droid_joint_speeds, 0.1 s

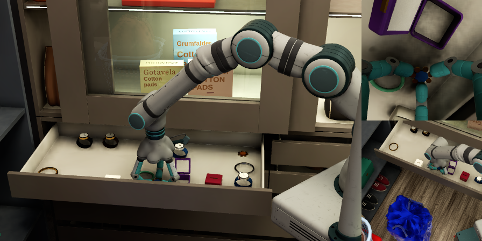R joints -28 49 16 70 0 46 -108, 621 239 18, 0 0 -100, -71 71 1, 32, tips 0 -26 161, 22 13 160, -22 12 161. Camera -565 1025 1017, 71 -53 -48, -60 -80 -1

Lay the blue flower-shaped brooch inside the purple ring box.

[0.00, -0.19, -0.02, 0.10, 0.00, 0.11, 0.00, 0.91, 0.000, 0.000, 0.000, 0.000, 0.000, 0.000, 0.000, 0.000, 0.000]
